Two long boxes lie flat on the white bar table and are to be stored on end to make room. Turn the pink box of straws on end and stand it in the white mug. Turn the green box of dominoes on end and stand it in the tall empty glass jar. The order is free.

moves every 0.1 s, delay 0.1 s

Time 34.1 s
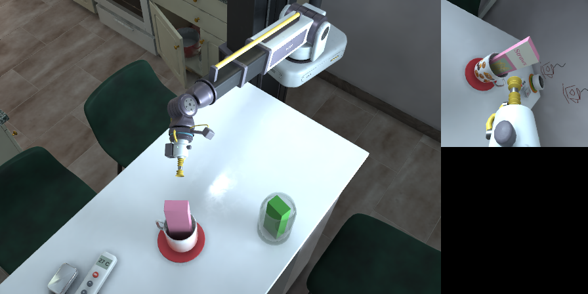C556 R473758395499534406466411469040e488747460

done
